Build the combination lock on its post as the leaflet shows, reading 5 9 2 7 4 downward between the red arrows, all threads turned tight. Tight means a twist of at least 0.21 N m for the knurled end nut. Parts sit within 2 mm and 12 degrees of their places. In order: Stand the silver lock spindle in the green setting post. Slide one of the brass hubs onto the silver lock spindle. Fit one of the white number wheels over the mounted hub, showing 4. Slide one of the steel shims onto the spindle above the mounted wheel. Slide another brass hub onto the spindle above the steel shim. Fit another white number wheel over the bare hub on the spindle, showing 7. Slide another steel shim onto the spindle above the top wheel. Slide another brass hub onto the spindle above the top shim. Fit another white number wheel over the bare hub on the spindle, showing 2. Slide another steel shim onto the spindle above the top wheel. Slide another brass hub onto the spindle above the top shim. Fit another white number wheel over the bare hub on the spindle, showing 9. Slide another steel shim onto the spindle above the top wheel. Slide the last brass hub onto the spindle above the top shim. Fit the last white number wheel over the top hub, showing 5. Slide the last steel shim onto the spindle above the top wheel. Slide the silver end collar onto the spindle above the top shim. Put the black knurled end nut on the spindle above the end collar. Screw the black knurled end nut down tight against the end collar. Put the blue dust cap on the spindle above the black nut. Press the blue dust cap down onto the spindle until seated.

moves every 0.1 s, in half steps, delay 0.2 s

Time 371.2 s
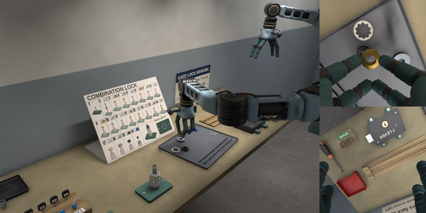C524 R639575591501600500404501471112t519434631i519566631m481566631r481434631e712535574 L529646506500600501459499591020t519515630i519479631m481492628r481507628e560587436

L434454346498458500500i500506498m500498500r500502500
L434454348498458500500t500497499i500505499m500497501r500504501
L434456348498460500500t500498499i500504499m500496501r500504501
L436462350498462500500i500503499m500496501r500504501
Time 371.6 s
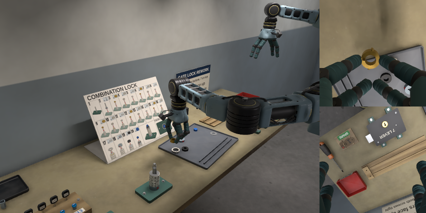C524 R639575591501600500404501471112t519434631i519566631m481566631r481434631e712535574 L518639482500600501439499580021t519515631i519478631m481491629r481509629e564584420

L436470352500462500500i500504499m500498501r500502501
L443482363500466500500t500495499i500508498m500503499r500497499
L452492381498472500500t500492497i500513496m500508497r500492497
L464498410498480500500m500508497r500492497
